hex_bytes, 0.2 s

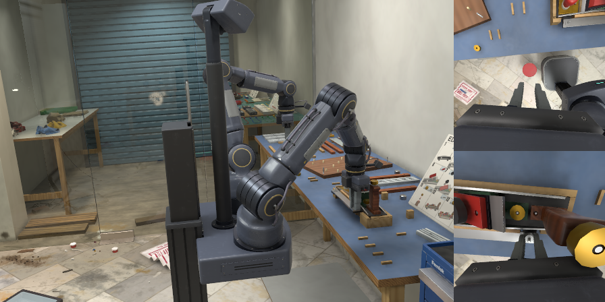R 423 583 1446, 0 100 0, 27 0 -96, 17. L 234 409 1783, 1 100 0, -7 0 -100, 23. Base. Camera 1499, -1 24 97, 100 6 0

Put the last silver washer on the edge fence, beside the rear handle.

8018008007F97F2801B5F800800800800800800CAE800800800
